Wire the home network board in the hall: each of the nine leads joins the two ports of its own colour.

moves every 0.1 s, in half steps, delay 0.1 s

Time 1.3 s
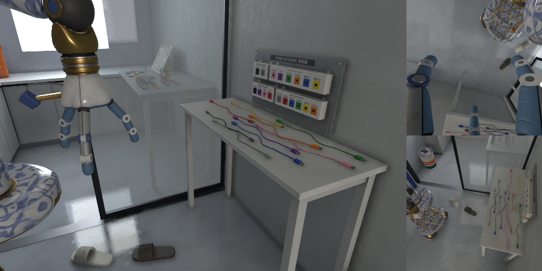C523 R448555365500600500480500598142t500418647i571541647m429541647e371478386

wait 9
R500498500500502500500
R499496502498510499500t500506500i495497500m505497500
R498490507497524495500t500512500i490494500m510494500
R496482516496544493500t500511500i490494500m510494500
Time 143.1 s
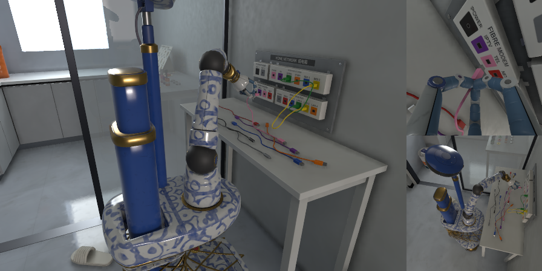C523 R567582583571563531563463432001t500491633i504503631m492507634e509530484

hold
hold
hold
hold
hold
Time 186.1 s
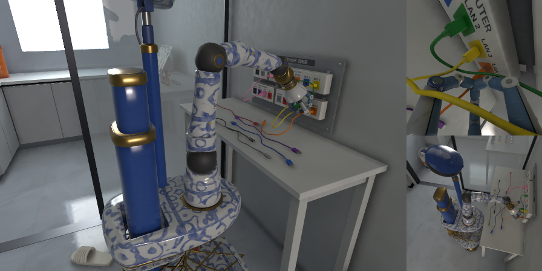C523 R609582508560578515568460439001t500491633i505503630m492506633e507522451

R514502505
R514502505
R514502507
R516502506
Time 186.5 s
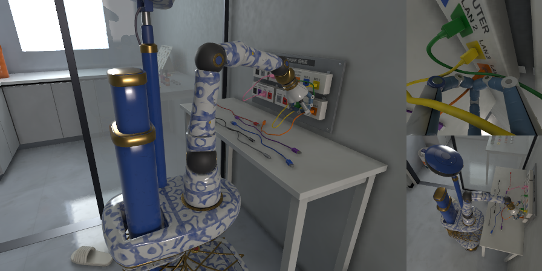C523 R611582509560578515568460439001t500490633i504503630m491506633e507522453

R516504506
R518504506
R518504506499500502500
R520506507
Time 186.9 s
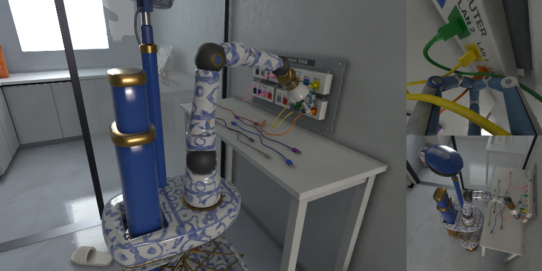C523 R612582509561578515568459439001t500490633i504502630m491505633e507522456

R521506509
hold
R512504505500502502500
R505502503
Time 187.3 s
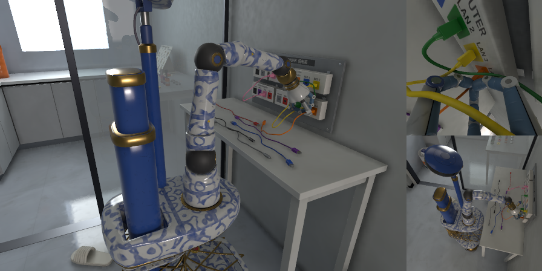C523 R612582509560578515568459439001t500489632i504502629m491505633e507522457

R500502502
R502502501
hold
hold
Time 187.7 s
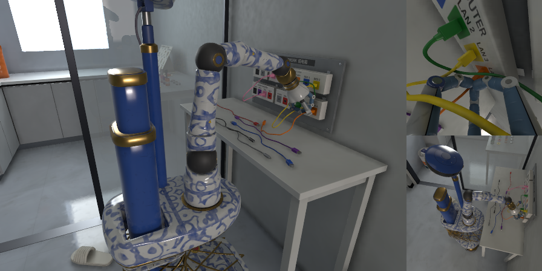C523 R612582509560578515568460439001t500490633i504503630m491505633e507522455

R504502501t500509494i494496495m511493491
R502502500t500505496i498499498m507496494
Rt500499499i504503502m500500498
R498502499t500495500i508505503m496502500
R486498493i509505503m495502500
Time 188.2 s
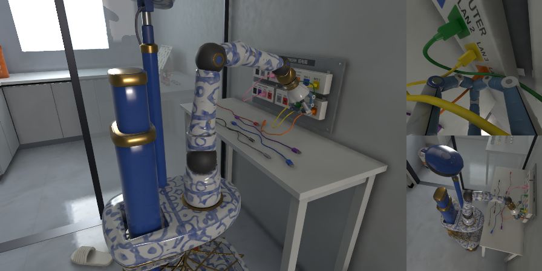C523 R612582509560578515568460439001t500490633i505503629m492506633e507522455

R466496486t500495500i509505503
R438494474499500504500t500498500i506504502
R415490464498502507500e501510382
R400488457497502511500t500501500i499500500
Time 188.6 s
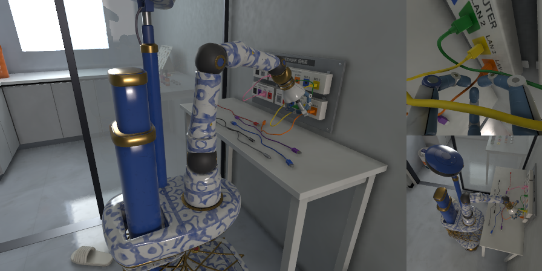C523 R605582506559579515568461439015t500485632i514508633m487508633e507522443

R396492454494504518500i498499500m501500500
R398498456491506529500i498498500
R400506463489504538500e502512460
R404514487490492542500e514508480
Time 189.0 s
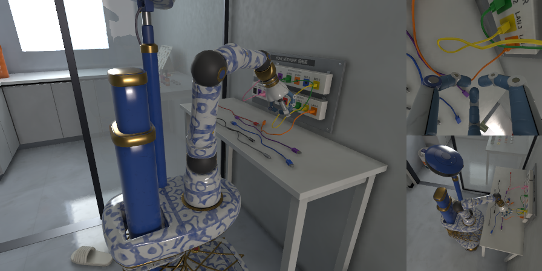C523 R583580497550586511571467438014t500485632i513508633m487508633e505525423

R409518515490478542500e521502501
R417522548488460536500e525494527
R425526572489446530500e527486551
R440530591491436521500e521484569
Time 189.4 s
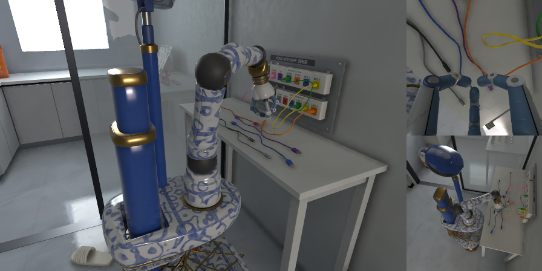C523 R563584499524597509586483452013t500486632i513507633m488508633e509526422

R457534598497430511500
R480536592506430500500
R504538580517436494500
R526536562527444491500
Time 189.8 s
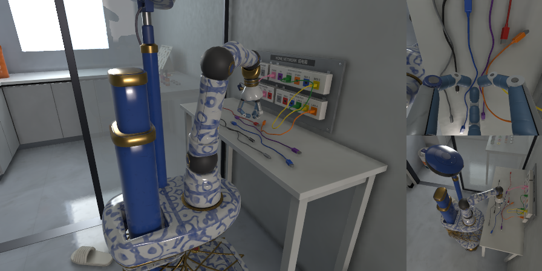C523 R554591518511598513599489498013t500486632i513507633m488508633e511523436

R541534547535454491500e530506486
R549532539539462492500e545512474
R552530536540468494500e559518471
R551526530538480495500e564522467
